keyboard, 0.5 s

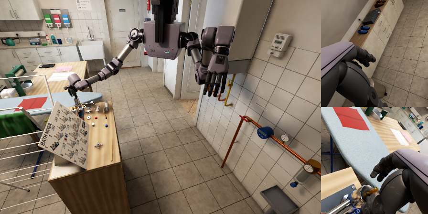R -731 687 1138, 1 100 6, -77 -3 64, 54, tips 15 12 125, 23 80 125, 5 82 125, -12 42 59, -27 39 54. L 224 301 606, 0 100 0, 35 0 93, 96, tips 15 12 123, 26 -105 124, 5 -106 125, -16 -106 122, -40 -102 103. Base. Camera 831, 1 57 82, 100 -3 0

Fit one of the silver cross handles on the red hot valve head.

R> d61 r24 s56 k1 q29 l1 z15 thumb 0 -4 0 index 0 3 0 middle 0 3 0 ring 0 -2 5 little 1 -2 4
